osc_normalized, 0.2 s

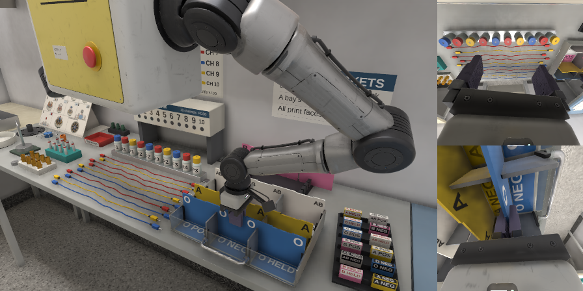R 189 -169 84, 0 0 -100, -100 -9 0, 4. L 393 368 310, 6 -6 -100, -6 -100 5, 94. Base. Camera -354 -528 609, 72 56 -41, 61 -79 -1

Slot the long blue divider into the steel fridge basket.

[0.000, 0.000, 0.006, 0.000, 0.000, 0.000, 0.67, 0.000, 0.000, 0.000, 0.000, 0.000, 0.000, -1.00, 0.000, 0.000, 0.000]
